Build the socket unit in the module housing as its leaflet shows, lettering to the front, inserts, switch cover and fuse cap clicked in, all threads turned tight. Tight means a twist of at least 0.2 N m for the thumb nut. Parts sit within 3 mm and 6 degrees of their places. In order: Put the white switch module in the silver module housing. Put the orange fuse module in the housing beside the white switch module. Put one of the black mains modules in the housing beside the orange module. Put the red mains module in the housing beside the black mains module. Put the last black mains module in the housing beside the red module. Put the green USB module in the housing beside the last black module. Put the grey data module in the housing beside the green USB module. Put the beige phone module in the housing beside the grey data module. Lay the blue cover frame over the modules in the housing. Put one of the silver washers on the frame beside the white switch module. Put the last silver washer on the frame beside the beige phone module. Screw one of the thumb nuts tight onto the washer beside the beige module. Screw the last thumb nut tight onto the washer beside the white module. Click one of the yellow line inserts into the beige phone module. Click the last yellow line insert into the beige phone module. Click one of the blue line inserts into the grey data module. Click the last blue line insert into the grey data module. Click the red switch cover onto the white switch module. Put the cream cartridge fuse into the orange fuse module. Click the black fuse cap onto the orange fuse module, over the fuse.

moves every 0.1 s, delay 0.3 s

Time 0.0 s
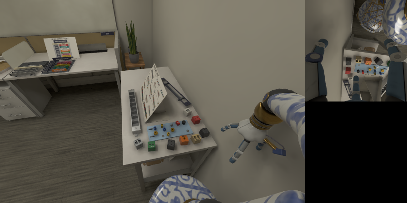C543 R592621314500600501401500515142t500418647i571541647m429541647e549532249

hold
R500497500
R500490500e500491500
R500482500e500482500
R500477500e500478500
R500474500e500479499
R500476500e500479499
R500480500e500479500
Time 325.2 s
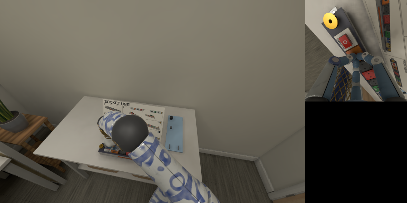C543 R442684340498600497593503535002t500492646i508504647m492505646e486570295

Rt500497499i502501499m498501499
Rt500497500i502501500m497501500
Rt500497500i502501500
hold
Rt500499500i501501500m499501500
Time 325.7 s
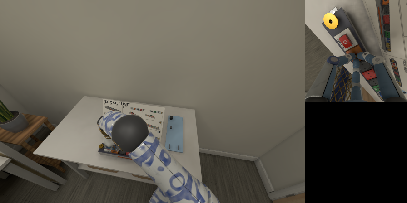C543 R442684340498600497593503535008t500488646i511506646m490506646e486570295

R500498500
R500497500
R500494500
R500491500
R501491500
hold
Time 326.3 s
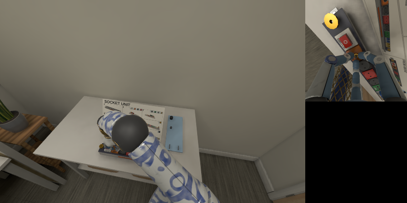C543 R441684340498600497593503535013t500486646i513507646m487507647e486570294

hold
hold
hold
R506495500t500494500i505503500m495503500
R514490500t500488500i510506500m490506500
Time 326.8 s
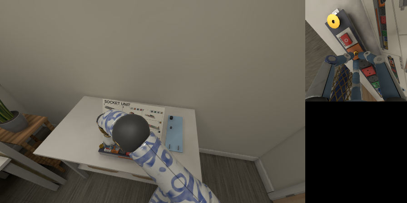C543 R442681340498600497593503535013t500486646i513507647m487507647e487568294

R529489501t500488500i510506500m490506500
R544491502
R556493502
R564494502500500499500
R566495502
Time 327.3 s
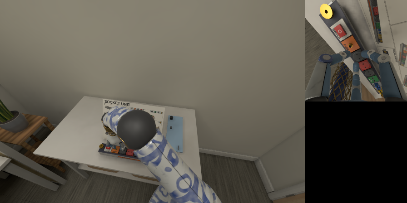C543 R454677340497600498593503535036t500473646i522513646m478513647e494561293

R566495502500500499500
R567495503
R567494503500500499500
R566494503
R566495503
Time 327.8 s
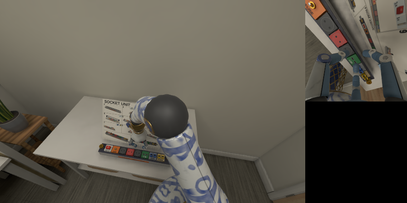C543 R485674342498600499594503535039t500473646i523513647m477514647e508551293

R566495506
R565495510500500498500
R562495518
R556495530
R545497544
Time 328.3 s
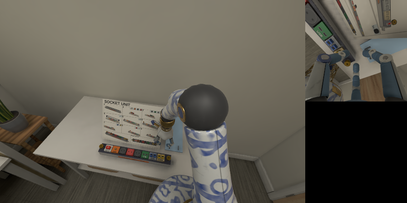C543 R522671345498600499594502535039t500473646i523513647m477514647e526545294

R531498555501501499500
R515499562
R502500566
R493501567
R488503566
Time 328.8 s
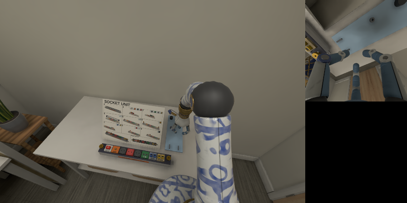C543 R546669370499600499594501535039t500473646i523513647m477514647e536554309

R487510565
R488519561
R491531546
R494538528
R495532514
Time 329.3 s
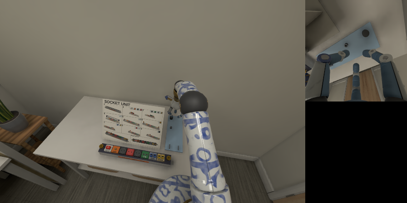C543 R542672402500600498594501535039t500473646i523513647m477514647e535574326

R497521505
R498512501
hold
R499502500
hold
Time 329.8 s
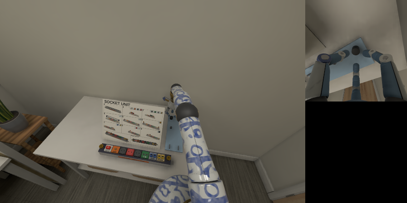C543 R540687412500600499594501535039t500473646i523513647m477514647e537598335

hold
hold
hold
R499507501500500499500t500504500i496498500m504497500
R498514501500500498500
R499517501t500504500i496498500m504497500
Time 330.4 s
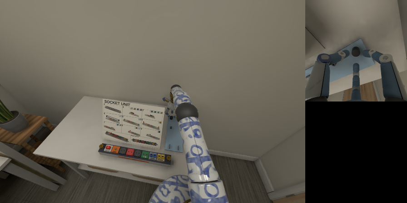C543 R540688412500600500594500535039t500473646i523513647m477514647e536598335

R500514500t500504500i496497500m505498500
R500508500t500504500i496497500m505498500
Rt500504500i496497500m505498500
R500500500t500502500i495498500m501500500
Rt500503499i495497498m505497498
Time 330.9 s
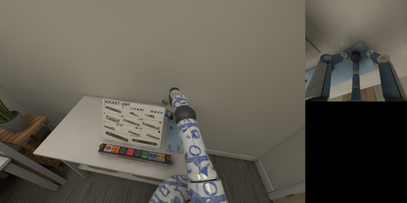C543 R539695412501600500594499535025t500479646i518510647m483510647e536603336

Rt500507497i491495495m510494495
Ri491495494m511493494
Ri491495495m510494495
R500497500
R500493500
R500488499
